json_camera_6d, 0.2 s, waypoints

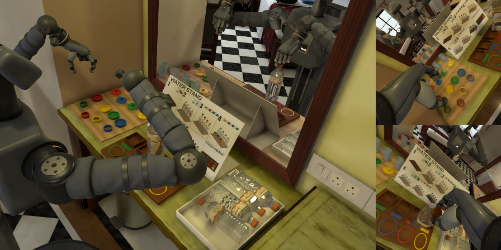R -111 -26 1140, -8 78 62, 71 -39 59, 12, tips 16 28 124, 16 65 125, 7 45 63, -10 43 56, -22 42 51. L -444 -234 1358, -7 78 62, -94 15 -30, 53, tips 15 -13 124, 24 -80 125, 6 -81 125, -10 -40 66, -22 -39 60. Base. Camera 966, 7 -78 -62
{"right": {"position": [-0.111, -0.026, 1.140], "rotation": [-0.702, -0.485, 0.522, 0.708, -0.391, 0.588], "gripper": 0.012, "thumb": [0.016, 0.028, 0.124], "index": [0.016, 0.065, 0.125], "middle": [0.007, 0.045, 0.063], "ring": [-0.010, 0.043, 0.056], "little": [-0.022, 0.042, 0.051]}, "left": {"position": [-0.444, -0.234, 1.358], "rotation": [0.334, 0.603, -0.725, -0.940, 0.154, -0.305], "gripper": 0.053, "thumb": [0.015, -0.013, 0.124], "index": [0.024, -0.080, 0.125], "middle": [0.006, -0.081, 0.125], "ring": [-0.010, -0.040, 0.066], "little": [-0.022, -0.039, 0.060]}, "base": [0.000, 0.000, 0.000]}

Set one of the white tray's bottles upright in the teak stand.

{"right": {"position": [-0.164, -0.079, 1.202], "rotation": [-0.710, -0.475, 0.520, 0.701, -0.399, 0.591], "gripper": 0.000, "thumb": [0.017, 0.045, 0.119], "index": [0.017, 0.049, 0.120], "middle": [0.006, 0.045, 0.063], "ring": [-0.010, 0.043, 0.056], "little": [-0.021, 0.042, 0.051]}, "left": {"position": [-0.445, -0.234, 1.358], "rotation": [0.334, 0.602, -0.726, -0.940, 0.154, -0.304], "gripper": 0.052, "thumb": [0.015, -0.013, 0.124], "index": [0.024, -0.080, 0.126], "middle": [0.006, -0.081, 0.125], "ring": [-0.010, -0.040, 0.066], "little": [-0.021, -0.038, 0.060]}, "base": [0.000, 0.000, 0.000]}
